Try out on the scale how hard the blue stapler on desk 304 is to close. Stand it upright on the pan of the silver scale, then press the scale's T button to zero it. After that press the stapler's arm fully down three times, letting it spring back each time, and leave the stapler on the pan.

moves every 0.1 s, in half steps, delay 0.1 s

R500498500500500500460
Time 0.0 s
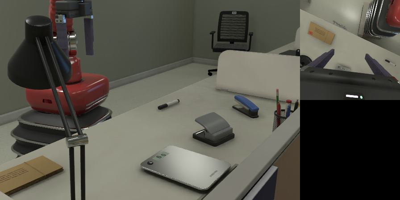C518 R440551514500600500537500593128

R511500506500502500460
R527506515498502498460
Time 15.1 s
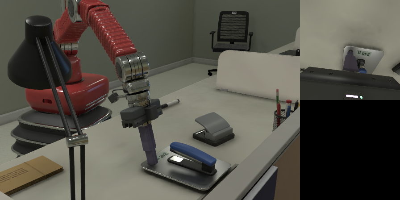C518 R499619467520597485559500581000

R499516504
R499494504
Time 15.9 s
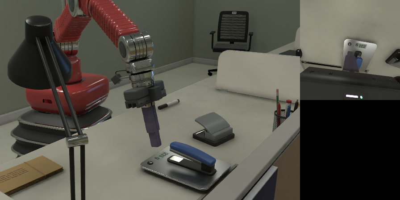C518 R503603468520597486559500581000

R572504513
R551502509
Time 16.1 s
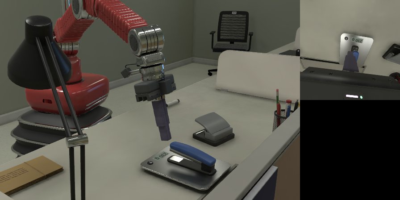C518 R511601470519597486559500581000

R525500503
hold
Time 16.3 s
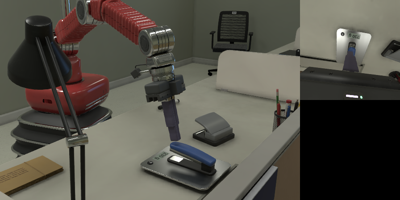C518 R516601471519597486559500581000

hold
hold
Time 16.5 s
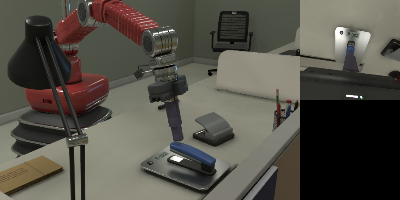C518 R517602471519597486559500581000

hold
hold
hold
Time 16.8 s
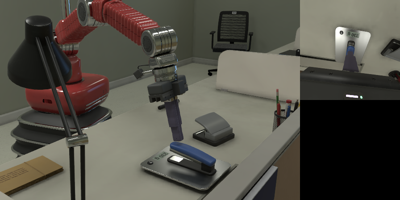C518 R517602471520597486559500581000

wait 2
R500514502
R500532502
R498542502
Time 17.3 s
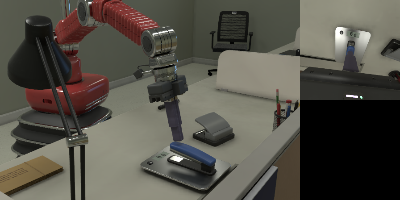C518 R518602471520597486559500581000

R496542503
R496550503
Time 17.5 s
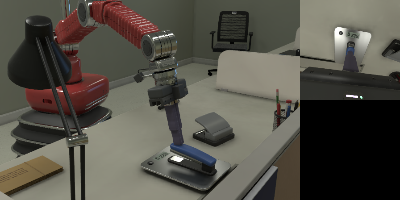C518 R518605471520597485559500581000

R496552503
R497554505
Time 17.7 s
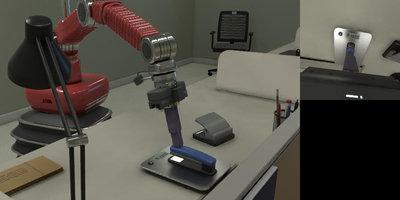C518 R517607471520597485559500581000

R497554505
R497552505
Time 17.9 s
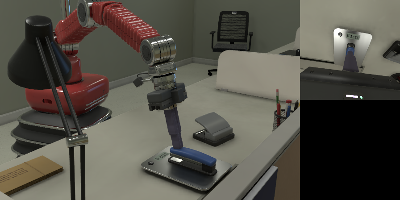C518 R517608471520597485559500581000

R497552505
hold
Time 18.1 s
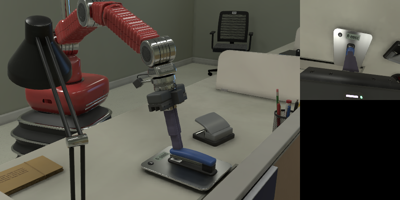C518 R517608471520597485559500581000

hold
R498536502
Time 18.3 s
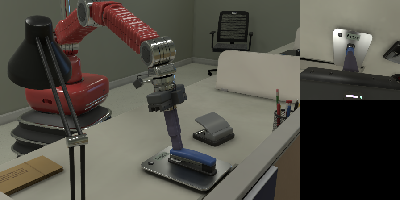C518 R517609471521597485559500581000

R498522502
R500500502
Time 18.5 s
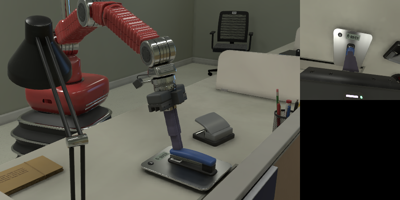C518 R517608471520597485559500581000

R500486502
R500482502
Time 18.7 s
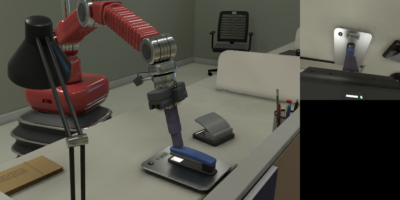C518 R518606471520597485559500581000

R500484502
R500498500
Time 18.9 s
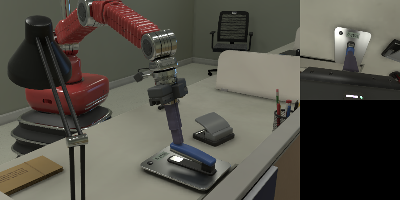C518 R518604471520597486559500581000

R498518500
R498536500
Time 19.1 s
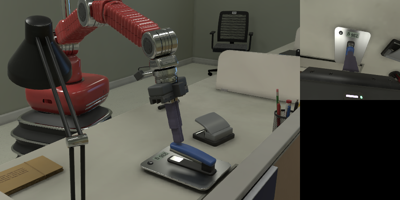C518 R518603471520597486559500581000

R496542503
R496550503
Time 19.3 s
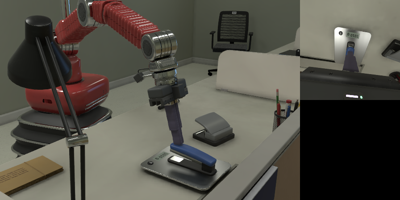C518 R518605471520597485559500581000

R494552503
R495554505
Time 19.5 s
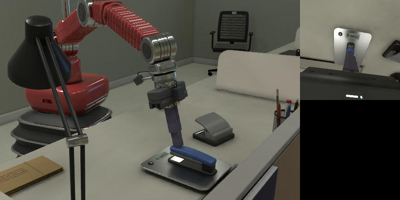C518 R518607471520597485559500581000

R495552505
R497552505
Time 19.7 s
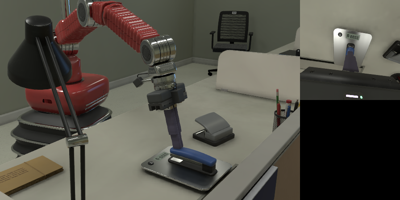C518 R517608471521597485559500581000

R497552505
hold
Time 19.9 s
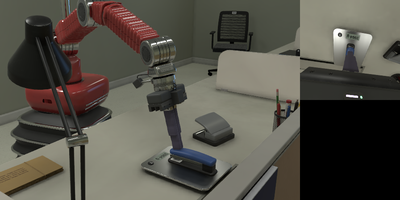C518 R517608471521597485559500581000

hold
R496536503
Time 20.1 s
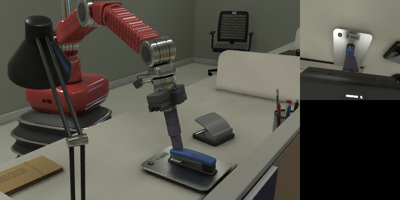C518 R517609471521597485559500581000

R498520502
R500500502
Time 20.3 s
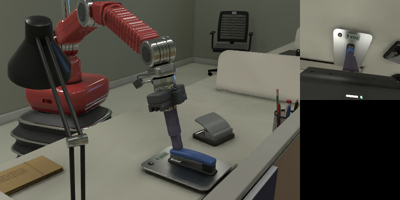C518 R517608471520597485559500581000

R500486502
R498480502
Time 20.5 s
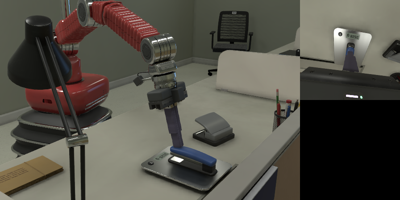C518 R518607471520597485559500581000

R498484502
R500498500
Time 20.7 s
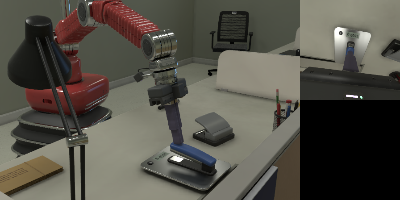C518 R518604471520597486559500581000

R500518500
R498534500
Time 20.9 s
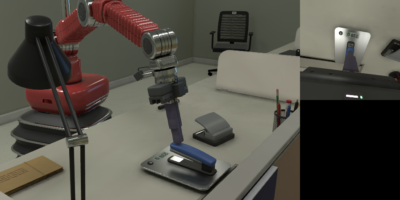C518 R518603471520597486559500581000

R496542503
R496550503
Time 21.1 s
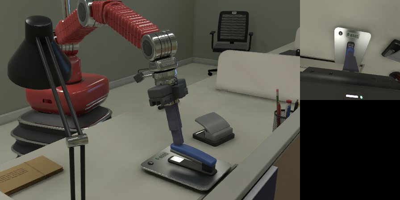C518 R518605471520597485559500581000

R496552503
R497552505
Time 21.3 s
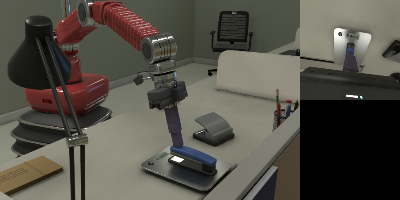C518 R518607471520597485559500581000

R497552505
R497552505
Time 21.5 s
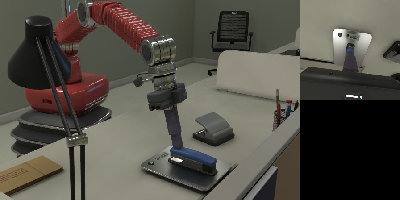C518 R517608471520597485559500581000

R497552505
hold
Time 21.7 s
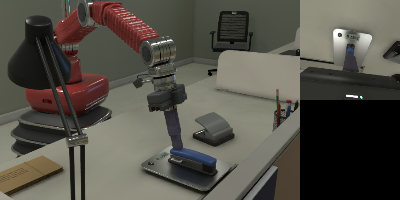C518 R517609471520597485559501581000

hold
R498536502
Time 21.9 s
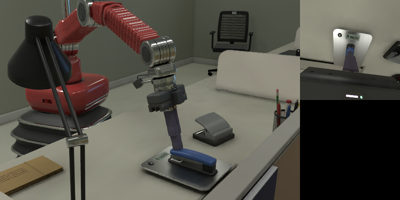C518 R517609471520597484559501581000

R498522502
R500502502
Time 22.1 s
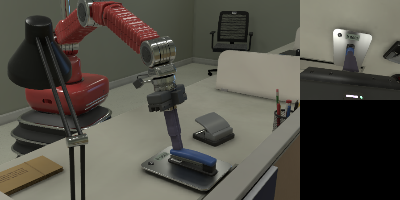C518 R517608471520597485559500581000

R500486502
R500476502
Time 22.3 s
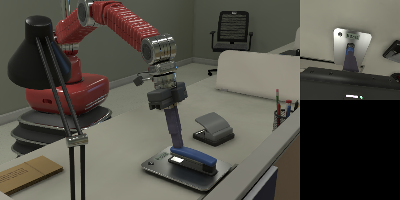C518 R518606471520597485559500581000

R498472502
R500470500
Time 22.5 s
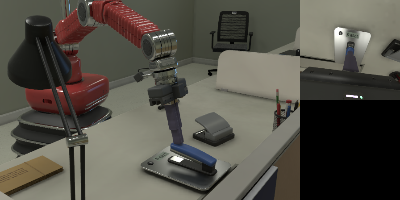C518 R518604471520597486559500581000

R500474500
hold
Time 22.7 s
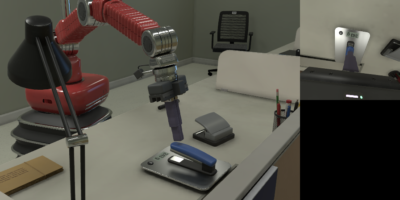C518 R518601471520597486559500581000

hold
hold
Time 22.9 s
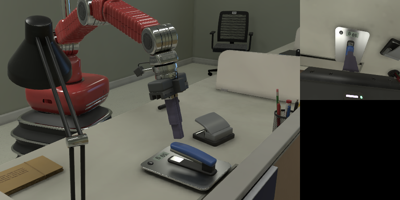C518 R518600471520597486559500581000

R494480503500500500540
R491460506500500500540
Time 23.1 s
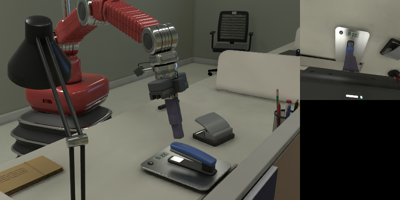C518 R518600471520597486559500581000

R489444506500500500540
R489442508500500500540
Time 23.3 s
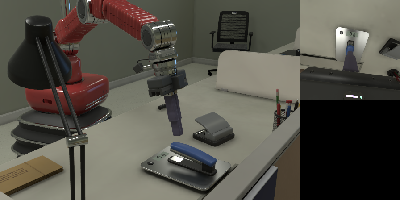C518 R517596472520597486559500581000

R487438508500500500540
R487438508500500500540
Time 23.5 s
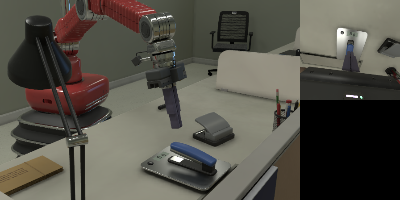C518 R516591472520597486559500581006

R487440508500500500540
R488438510500500500540
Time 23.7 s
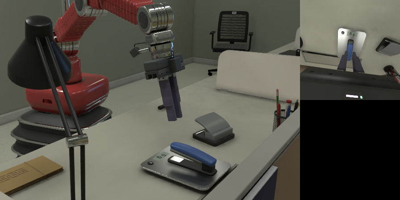C518 R515586473520597485559500581019

R487444508500500500540
R489454506502500500540
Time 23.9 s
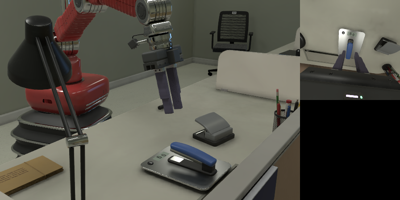C518 R514579474520597485559500581042

R494474503502500500540
R498488502500500500540
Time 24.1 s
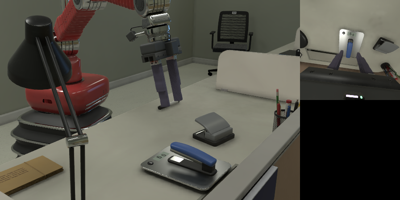C518 R513574475520597486559500581060

R500496500500500502540
R498496500500500500540
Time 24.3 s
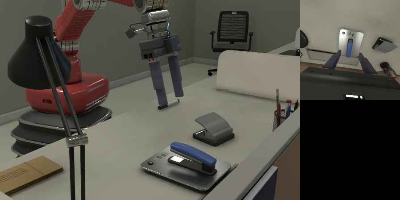C518 R512573475520597486559500581078

R498498500500500500540
R498498500500500500533
